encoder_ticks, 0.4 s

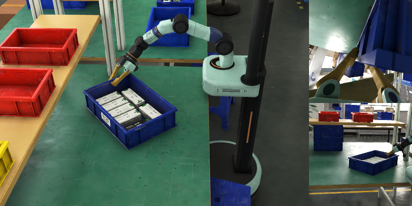R joints -2 56 70 71 31 85, 566 130 76, 57 51 -64, -66 75 0, 10. Torso joints 616. Camera 190 1581 1038, 10 -80 -59, -99 -10 -3
2021,2682,2849,2852,2399,3010,10,616

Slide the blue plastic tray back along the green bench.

2002,2660,2894,2893,2377,2975,0,616
